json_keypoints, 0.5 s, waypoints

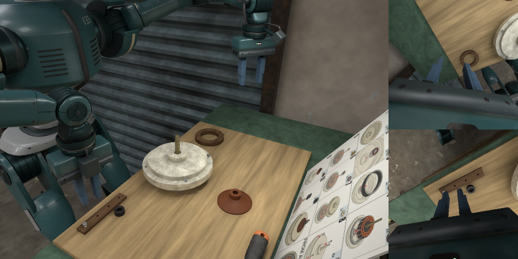R 339 -186 901, 0 0 -100, 25 97 0, 19. L 502 289 1046, 0 0 -100, -64 -77 0, 45. Base. Camera 760 -464 1318, -44 75 -49, 86 51 0
{"right": {"points": [338.6, -186.9, 1021.3, 333.8, -205.2, 901.2, 343.7, -167.6, 901.4]}, "left": {"points": [501.8, 289.1, 1165.6, 481.4, 264.2, 1045.5, 522.9, 314.1, 1045.7]}, "base": [0.0, 0.0, 0.000]}

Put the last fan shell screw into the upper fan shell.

{"right": {"points": [337.7, -217.3, 1004.0, 333.9, -236.5, 884.0, 341.7, -198.3, 884.0]}, "left": {"points": [502.0, 289.4, 1165.5, 481.7, 264.6, 1045.4, 523.1, 314.5, 1045.6]}}
